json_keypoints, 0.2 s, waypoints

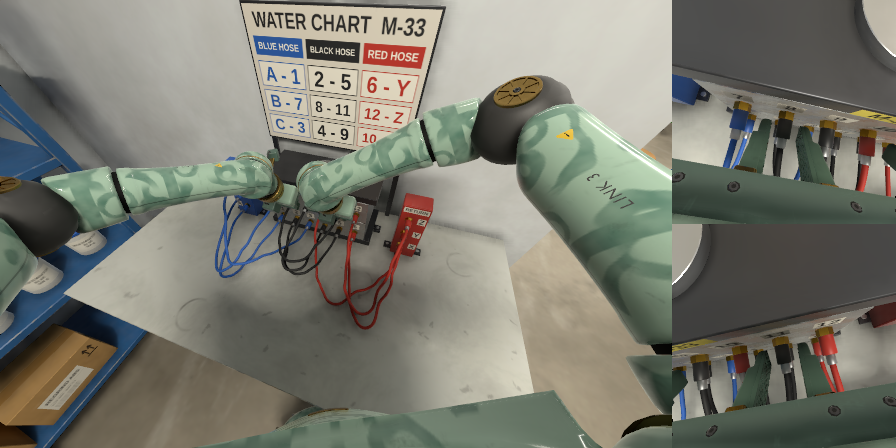R 562 -64 135, 46 -22 -86, -43 -90 0, 31. L 622 66 134, 48 -22 -85, -43 -90 -1, 29. Base. Camera 135 -9 578, 66 -8 -75, -12 -99 0
{"right": {"points": [506.6, -37.6, 238.2, 572.7, -40.8, 134.8, 550.6, -87.2, 134.9]}, "left": {"points": [564.3, 93.4, 235.0, 611.8, 44.2, 133.4, 633.0, 88.7, 133.8]}, "base": [0.0, 0.0, 0.000]}

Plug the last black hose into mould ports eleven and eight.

{"right": {"points": [505.4, -37.3, 265.1, 574.6, -31.9, 161.1, 544.3, -95.4, 161.5]}, "left": {"points": [562.2, 94.8, 257.4, 607.5, 41.1, 155.7, 633.0, 94.6, 156.1]}}
